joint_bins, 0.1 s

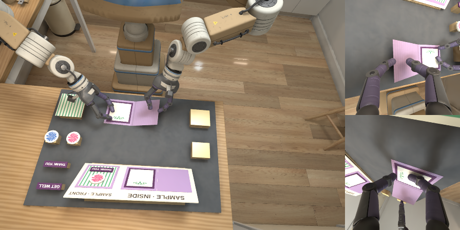R joints 75 24 -86 86 -48 -12 -44, 487 -40 31, 29 53 -80, -94 0 -34, 24, tips 0 -21 146, 0 20 146. L joints 94 33 -101 109 -54 -21 -107, 469 133 75, 42 -31 -85, -3 -94 33, 22, tips 0 16 146, 0 -23 149. Torso joints 461. Base. Camera 779 151 718, -40 7 -91, -4 99 10

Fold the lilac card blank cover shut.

128 128 128 128 128 128 128 65 128 128 128 128 128 128 130 127 132 129 127 132 134 14 128 128 128 128 130 127 128 128 128 128
